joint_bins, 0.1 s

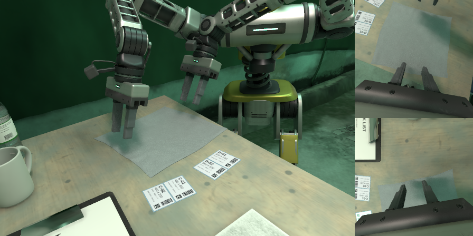R joints -42 136 30 97 -79 59 -108, 513 -350 961, 28 -20 -94, -56 -83 1, 41. L joints 124 -20 -104 97 -94 58 -91, 321 -217 961, 44 -30 -85, -56 -83 0, 41. Torso joints 355. Camera 1009 -69 1255, -86 -24 -45, -22 97 -10

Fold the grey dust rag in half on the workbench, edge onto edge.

124 129 127 129 125 123 132 96 124 126 125 128 122 128 133 96 128
